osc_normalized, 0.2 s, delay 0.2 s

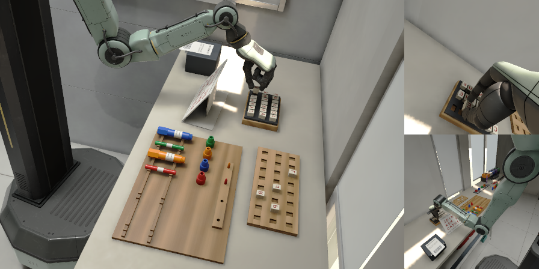R 623 223 77, 5 1 -100, 99 11 6, 5, tips 19 40 148, 22 73 150, 8 54 76, -13 52 68. Base. Camera 767 -869 805, -20 72 -67, 93 36 11

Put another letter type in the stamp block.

[-0.005, -0.005, -0.062, 0.000, 0.000, 0.000, 1.00, 0.006, -0.002, 0.000, 0.000, 0.000, 0.000, 0.000, 0.000, 0.000, 0.000, 0.000, 0.000, 0.000, 0.000, 0.000]
